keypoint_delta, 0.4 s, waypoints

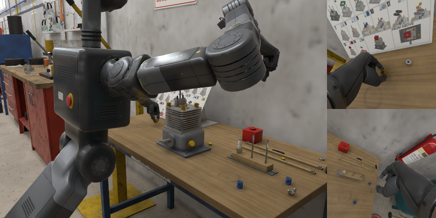R 302 119 871, 0 100 -1, 93 0 38, 14, tips 14 27 124, 15 68 125, 7 43 74, -10 40 66, -22 39 59. L -46 438 1498, 22 97 -14, -54 0 -84, 4, tips 15 -33 124, 16 -60 125, 7 -45 63, -10 -41 57, -21 -41 52. Base. Camera 1233, 0 24 97, 100 1 0

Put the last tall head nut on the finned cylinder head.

R500500500t499499501i500500500m500501500r500500500l500500499 L517450471502499503497499495t502484495i502516494m500499499r500500500l500499499 B500500500
